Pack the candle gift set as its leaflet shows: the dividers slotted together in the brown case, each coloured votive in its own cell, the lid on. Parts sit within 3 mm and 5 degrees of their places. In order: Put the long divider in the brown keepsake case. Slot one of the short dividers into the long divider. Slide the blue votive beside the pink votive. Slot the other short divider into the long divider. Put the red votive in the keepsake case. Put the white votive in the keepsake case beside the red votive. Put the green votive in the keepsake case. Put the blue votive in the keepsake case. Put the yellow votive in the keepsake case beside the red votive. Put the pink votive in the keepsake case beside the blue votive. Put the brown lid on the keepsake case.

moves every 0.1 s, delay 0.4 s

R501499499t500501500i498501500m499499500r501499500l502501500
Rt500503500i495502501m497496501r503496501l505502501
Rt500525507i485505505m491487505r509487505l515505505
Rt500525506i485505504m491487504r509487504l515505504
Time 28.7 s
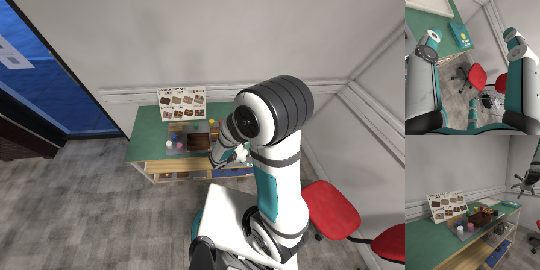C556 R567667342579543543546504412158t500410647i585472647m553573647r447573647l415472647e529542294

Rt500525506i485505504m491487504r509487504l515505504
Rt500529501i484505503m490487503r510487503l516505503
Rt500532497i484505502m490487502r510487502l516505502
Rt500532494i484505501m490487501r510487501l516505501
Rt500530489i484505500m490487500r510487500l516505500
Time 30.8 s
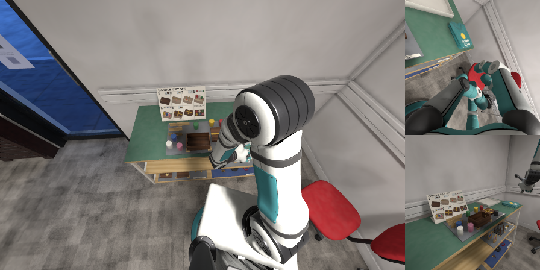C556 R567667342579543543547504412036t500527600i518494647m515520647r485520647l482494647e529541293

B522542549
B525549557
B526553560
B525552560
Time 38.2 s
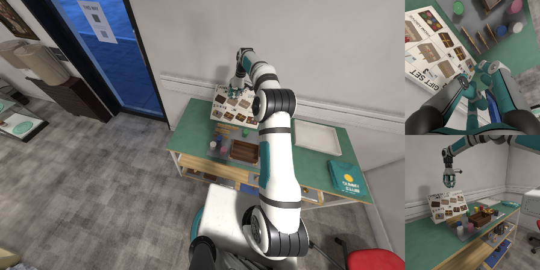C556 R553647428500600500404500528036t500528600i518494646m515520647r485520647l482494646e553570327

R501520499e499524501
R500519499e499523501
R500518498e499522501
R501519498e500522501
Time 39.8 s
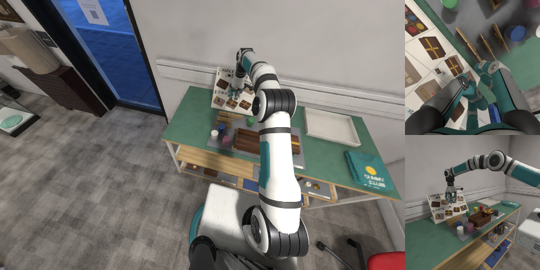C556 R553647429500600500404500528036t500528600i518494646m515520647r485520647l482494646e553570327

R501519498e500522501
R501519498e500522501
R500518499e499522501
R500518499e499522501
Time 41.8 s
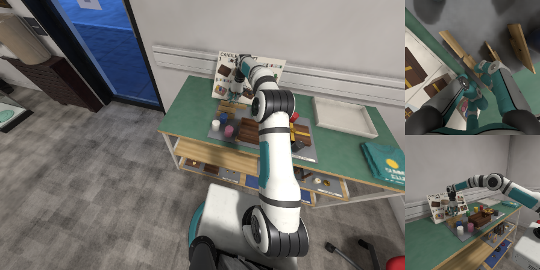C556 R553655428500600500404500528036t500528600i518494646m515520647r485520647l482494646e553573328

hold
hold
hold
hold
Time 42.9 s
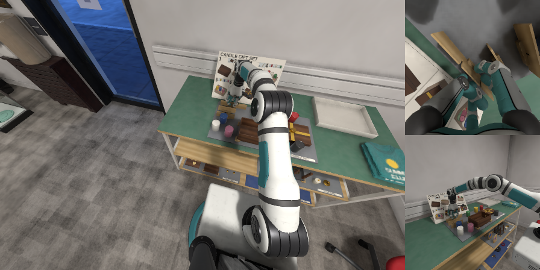C556 R553661428500600500404500528037t500528600i517494647m515521647r485521647l483494647e553574329

Ri496501499l504501499
Ri496501498l504501498
Ri494502496l506502496
Ri492503495l508503495
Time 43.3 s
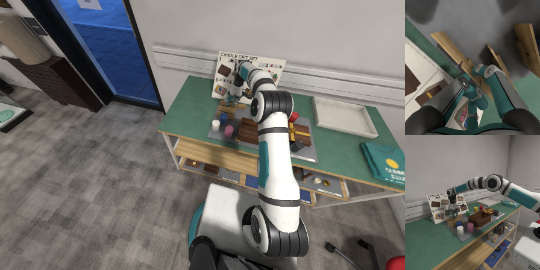C556 R553661428500600500404500528048t500527600i510497646m520528646r479528646l490497646e553574329

Ri490503494l510503494
Ri489502494l511502494
R501498499i488500493l512500493
R501493499
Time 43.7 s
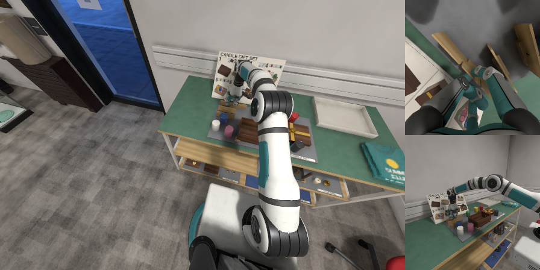C556 R553661428500600500404500528051t500528600i508498646m521530647r479530647l492498646e553574329

R501486498
R502479495
R504473490500499499500
R507466483500497499500
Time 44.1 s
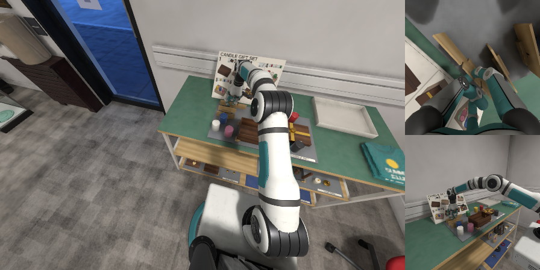C556 R553660428500600500404500528051t500527600i507499646m521530647r479530647l493499646e553574329

R509462476500496500500
R513470467500496501500
R516481460500496500500
R518490455500495500500
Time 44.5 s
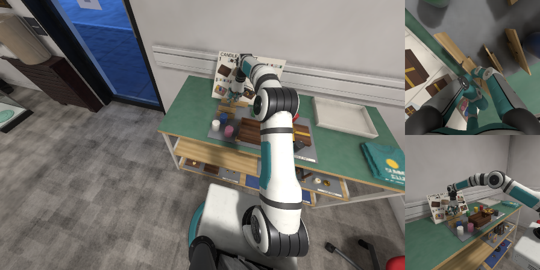C556 R554651425501600500404501526051t500528600i507499646m521530647r479530647l493499646e553569326

R518496454499495500500
R519499453499496500500
R518500454499496500500
R519500453500496500500
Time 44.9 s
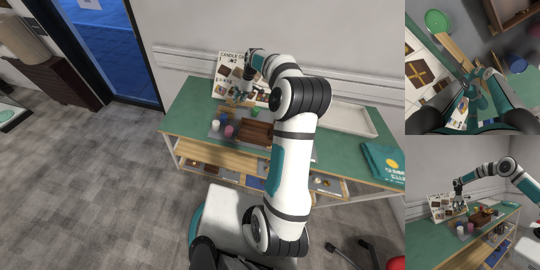C556 R560640411500600501402500520051t500528600i507499646m521530647r479530647l493499646e555553313

R518500454500496500500
R518500454499496500500
R517502457499496500500
R513502467499496500500
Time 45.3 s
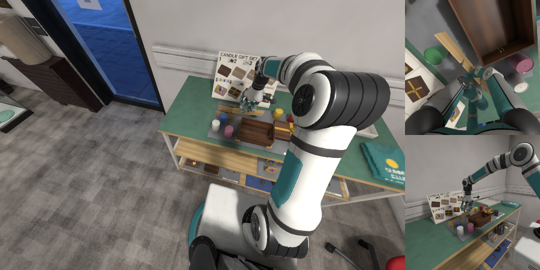C556 R568640390500600500401500513051t500528600i507499646m521530647r479530647l493499646e557541298

R509501478
R505500489
hold
R501499498
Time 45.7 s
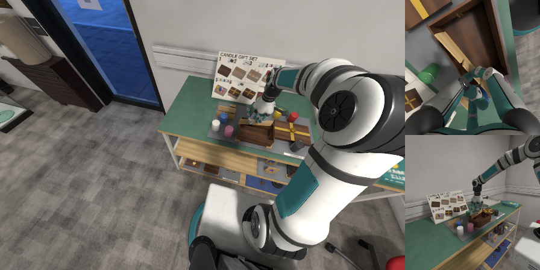C556 R575641372500600500400500507051t500527600i507499646m521530647r479530647l493499646e558533283

hold
hold
R502503500500499499500
R503508500500500499500
R502509500500504499500
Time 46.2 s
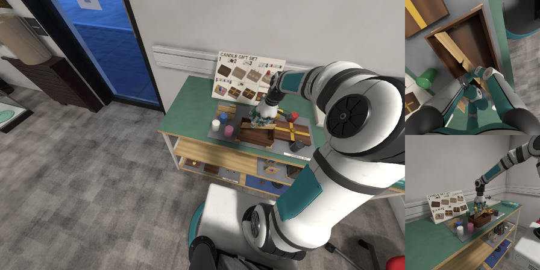C556 R577641368500600500400500506051t500528600i507499646m521530647r479530647l493499646e559532279

R501508499501509500500
R500508499501511500500
R501509499500512500500
R501507499500510500500
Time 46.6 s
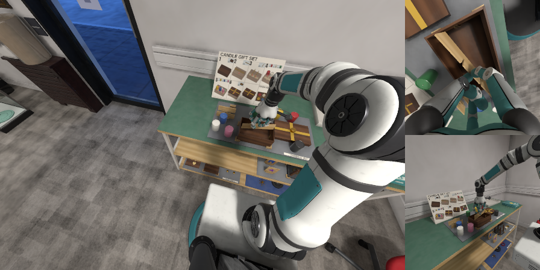C556 R577643368501600499400501506051t500527600i507499646m521530647r479530647l493499646e559532280

R501504499500507500500
R501501498500504500500
R501500499
hold
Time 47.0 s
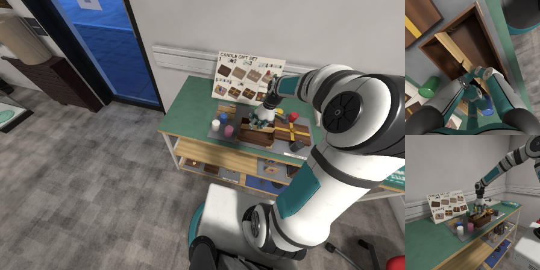C556 R577647368501600500402501521051t500528600i507499646m521530647r479530647l493499646e559533282

R500499499
hold
hold
R501500499
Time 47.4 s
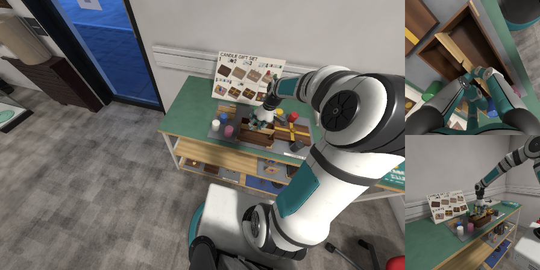C556 R578649368501600499404501528051t500527600i507499646m521530647r479530647l493499646e559533283

R501501499
R501502499
R500503499
R500503499501500500500
R501504499
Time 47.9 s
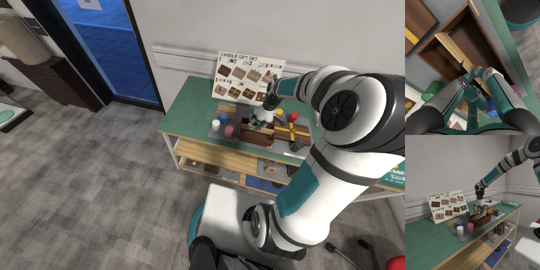C556 R577649368501600499404501528051t500528600i507499646m521530647r479530647l493499646e559533283

R501504499
R501504498
R500504498
R500505499
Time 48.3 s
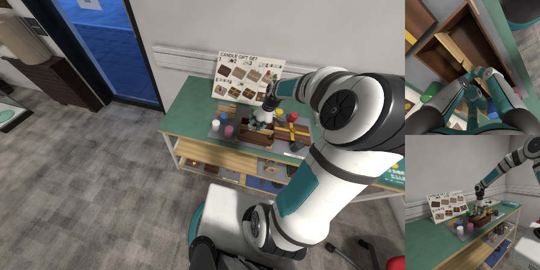C556 R577650368501600500404501528051t500527600i507499646m521530647r479530647l493499646e559533283

R501505499
R501505499
R501504499
R500504499
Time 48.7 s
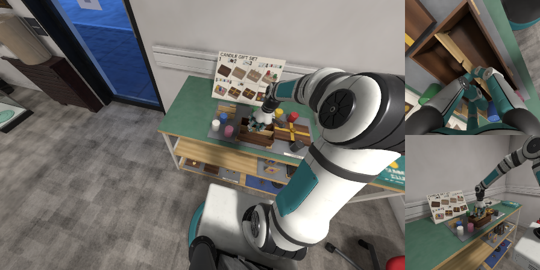C556 R577653368501600500404501528051t500528600i507499646m521530647r479530647l493499646e560534284

R500504499
R501504499
R501504499
R501504499
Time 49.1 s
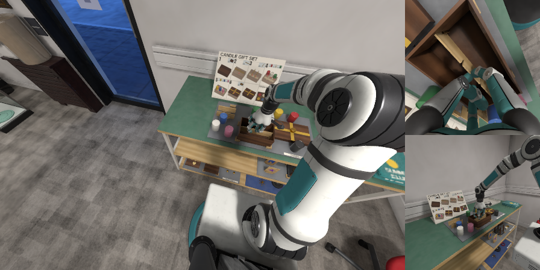C556 R577655368501600500404501528051t500528600i507499646m521530647r479530647l493499646e560534286

R501503499
hold
hold
hold
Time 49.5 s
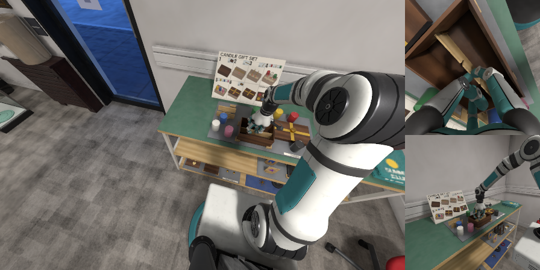C556 R577657368501600500404501528051t500528600i507499646m521530647r479530647l493499646e560535287

Ri506498501l494498501
hold
Ri506498501l494498501
Ri506498501l494498501
Ri506497500l494497500
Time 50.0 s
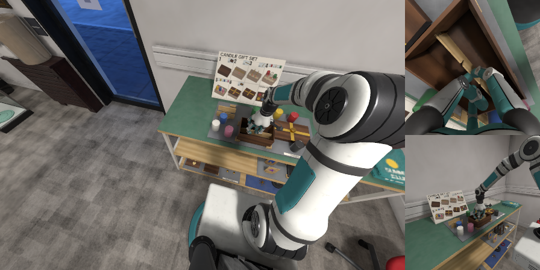C556 R578658368501600500404501528051t500528600i507499646m521530647r479530647l493499646e560535287

hold
hold
hold
hold
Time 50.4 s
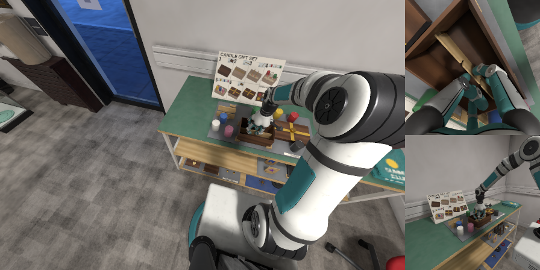C556 R578658368501600500404501528051t500528600i513497647m521530647r479530647l487497647e560535287

R500493499
R500485499
R499478500
R497475505502500500500
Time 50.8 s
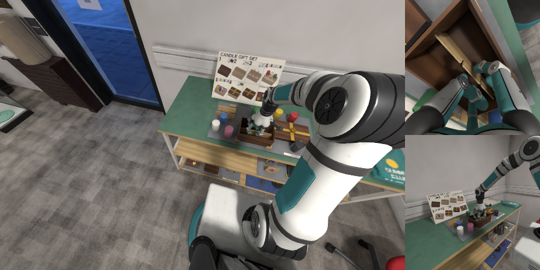C556 R578658368501600500404501528051t500528600i517494646m521530647r479530647l482494646e560535287

R488478517508500500500
R479483529515500500500
R473488536518500499500
R472491538518500499500
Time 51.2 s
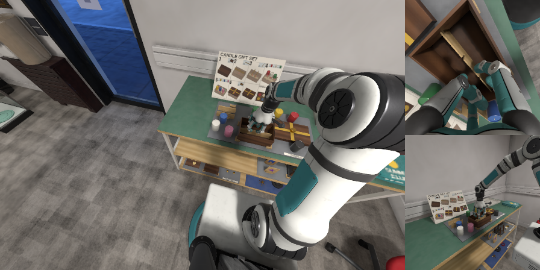C556 R577651369501600501404501528051t500528600i518494646m521530647r479530647l482494646e560534285

R472494539514499500500
R472498540508500501500
R472502541497500501500
R473506540488500501500
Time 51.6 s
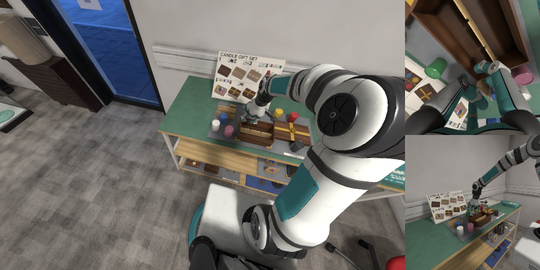C556 R568645383503598522404496528051t500528600i518494646m521530647r479530647l482494646e557532281

R476511538484500501500
R478515535484500502500
R482514528488500502500
R487510520491500501500
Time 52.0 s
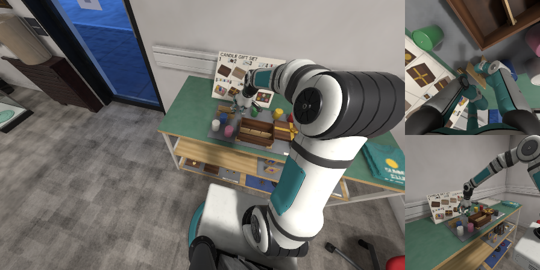C556 R555645401502597525404495527051t500527600i518494646m521530647r479530647l482494646e554537291

R492504511
R497501503499500500500
hold
hold
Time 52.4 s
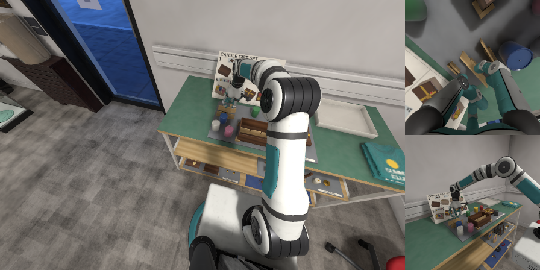C556 R546651414500600503404499528051t500528600i518494646m521530647r479530647l482494646e550554314

R501507500
R501514500
R501515499
R501511499
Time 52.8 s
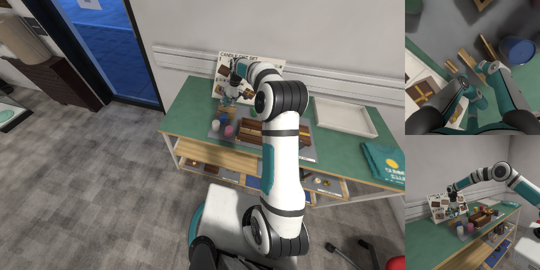C556 R544652416500600500404500528051t500527600i518494646m521530647r479530647l482494646e549559319

R501509499
R501507499
R501504499
hold
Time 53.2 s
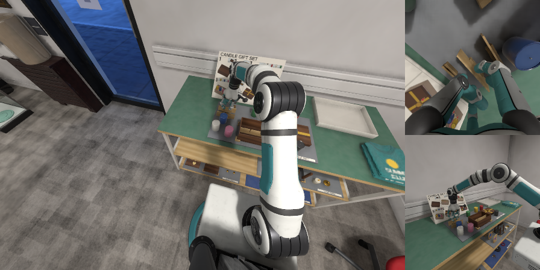C556 R544657416500600500404500528051t500528600i518494646m521530647r479530647l482494646e549561320

hold
hold
hold
hold
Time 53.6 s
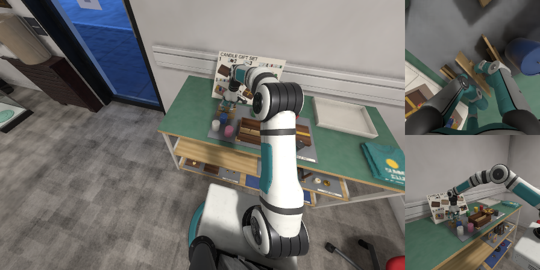C556 R545661416500600500404500528051t500528600i518494646m521530647r479530647l482494646e549562321

R500498499
hold
hold
R501499499500500501500
hold
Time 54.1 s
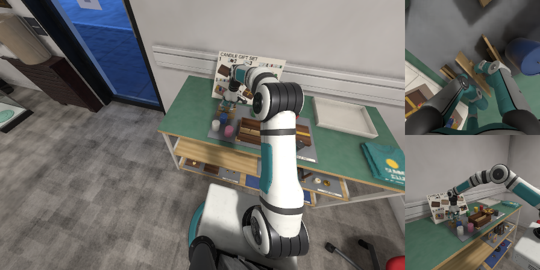C556 R544660417500600500404500528051t500527600i518494646m521530647r479530647l482494646e549562321

hold
R500498498i494502500l506502500
hold
Ri494502500l506502500
Ri494502499l506502499
